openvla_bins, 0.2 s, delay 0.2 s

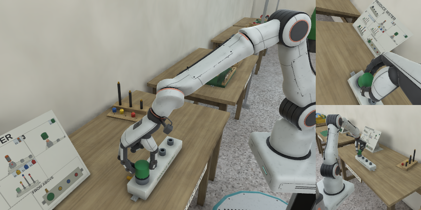R -58 219 818, 14 88 45, -99 11 8, 46, tips 22 32 177, 34 100 178, 9 99 178, -14 61 79, -31 59 72. Base. Camera 697, 1 -88 -48

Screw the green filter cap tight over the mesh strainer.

128 128 128 128 173 152 58 128 128 128 128 128 128 128 128 128 128 128 128 128 128 128 128 128 128
